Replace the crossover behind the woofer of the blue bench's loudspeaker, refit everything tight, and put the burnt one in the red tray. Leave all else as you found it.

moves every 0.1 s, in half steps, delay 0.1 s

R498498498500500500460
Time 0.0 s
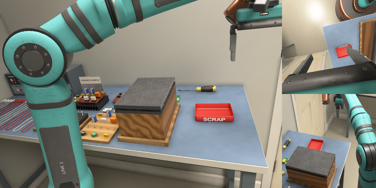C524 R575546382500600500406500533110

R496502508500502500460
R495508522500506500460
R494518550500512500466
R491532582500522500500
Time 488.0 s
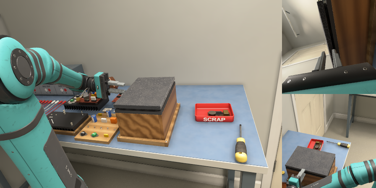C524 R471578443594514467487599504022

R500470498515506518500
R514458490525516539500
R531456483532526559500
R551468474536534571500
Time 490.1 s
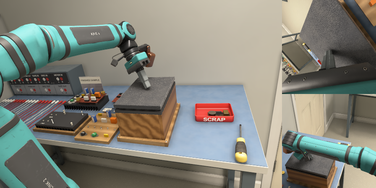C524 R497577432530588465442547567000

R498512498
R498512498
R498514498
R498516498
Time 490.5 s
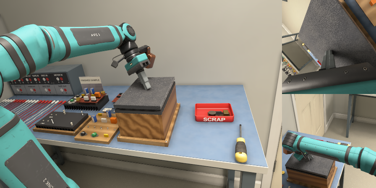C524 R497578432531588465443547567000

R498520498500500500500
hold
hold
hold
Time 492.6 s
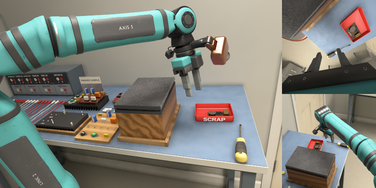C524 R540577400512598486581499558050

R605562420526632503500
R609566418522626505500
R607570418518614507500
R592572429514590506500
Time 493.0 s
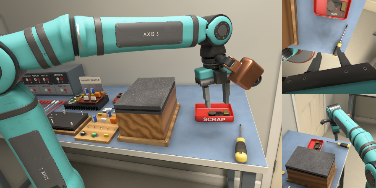C524 R553584390505600494600496502050

R570572444510564504500
R545568464506538502500
R523558479
R510540490500508500500
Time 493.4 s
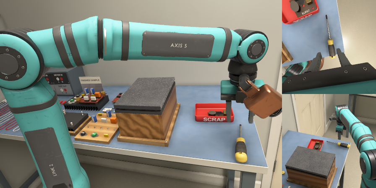C524 R566596380500600500592500461050

hold
hold
hold
hold
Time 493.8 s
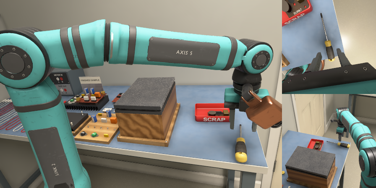C524 R567601379500600500591500459050

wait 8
R492510490
R485526480
R479550467500502500500
R477566459
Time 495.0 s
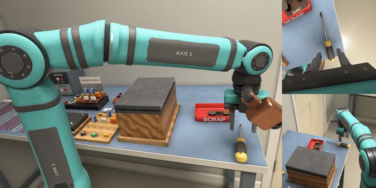C524 R567602378500600500591500459050

R481572465
R485570476500502500500
R492558488
R496544494
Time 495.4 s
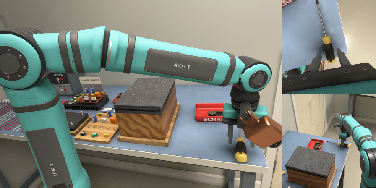C524 R564612373500600500591500458050

R498528496
hold
hold
hold
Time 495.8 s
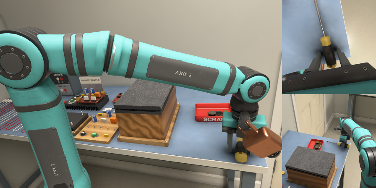C524 R564618373500600500591500458050

R496498498500500500460
R496498500500500500460
R498498500500500500460
R498496500500500500490
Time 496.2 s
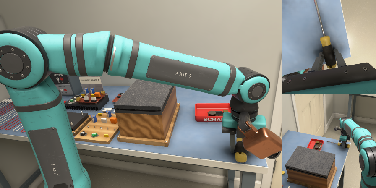C524 R564618373500600500591500458033

R498496498500500500490
R498496498500500500490
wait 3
R498498500
hold
hold
R498482498
R498466498
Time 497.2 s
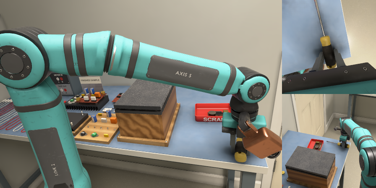C524 R564618373500600500591500458033

R498440500500496500500
R498424506500490500500
R501428530500482500500
R502444558500474500500
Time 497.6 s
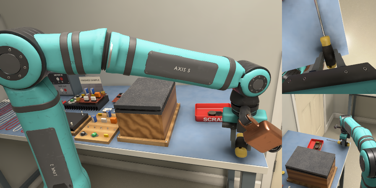C524 R564612373500600500591500459033

R505466594502464500500
R506482622502456500500
R509492640502448500500
R509496650502444500500
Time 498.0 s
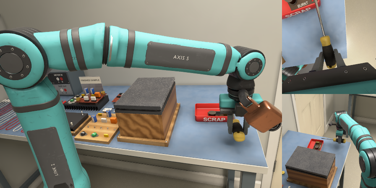C524 R565605386500600499597500477033

R507496654502440500500
R507496654502436500500
R507498654502432500500
R507498654502430500500
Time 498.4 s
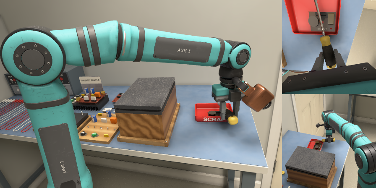C524 R567605406500600499600500503033

R509500654502428500500
R509502654502428500500
R509504654502428500500
R507506654502430500500
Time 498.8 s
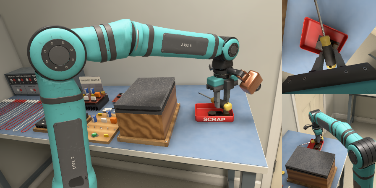C524 R569605429500600499592501539033

R507508654502432500500
R507512654502434500500
R509516654502436500500
R509518652502438500500
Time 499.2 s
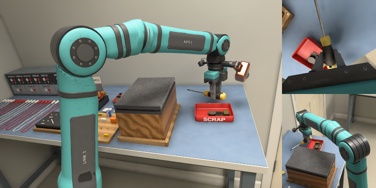C524 R571607451500600499573501568033

R509520652502444500500
R509520650502448500500
R509522638502458500500
R506524620502466500500
